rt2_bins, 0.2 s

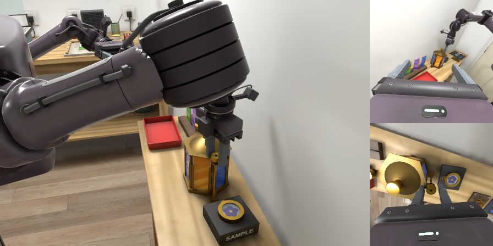R 475 -169 1004, 0 -1 -100, 12 -99 1, 34. L 428 298 1106, 41 -90 -14, -89 -43 17, 110. Base. Camera 148 -655 1449, 38 76 -52, 89 -45 -1

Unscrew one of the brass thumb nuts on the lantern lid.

0 128 128 128 128 128 128 248 128 128 128 128 128 128 0 128 128 128
